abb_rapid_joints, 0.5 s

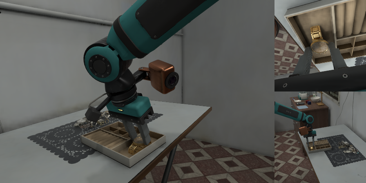R joints 39 16 104 -23 66 111, 543 -500 38, -28 -24 -93, 65 -76 0, 37. Camera 600 -80 234, -13 -98 -17, -99 14 -5
MoveAbsJ [39.4,15.6,104.0,-23.3,66.3,110.7], vmax, fine, tool0;
g_MoveTo 37.4;

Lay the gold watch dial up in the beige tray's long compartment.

MoveAbsJ [39.4,16.0,104.7,-23.5,65.3,111.2], vmax, fine, tool0;
g_MoveTo 28.2;
